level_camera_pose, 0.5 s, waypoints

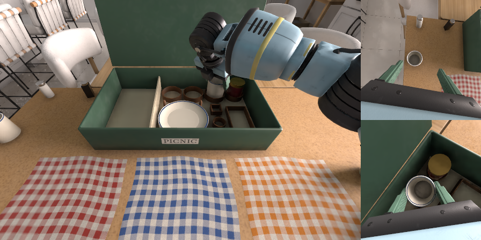R 133 316 470, 32 88 36, 74 0 -67, 65. L -533 209 244, 10 88 46, 98 -2 -18, 88. Base. Head 0 48. Camera 391, 0 74 67, 100 0 0
R533579368532588536574500433065 L367552311510588546598498482088 B500500500 E500500

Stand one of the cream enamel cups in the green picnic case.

R533581368532588536574501433055
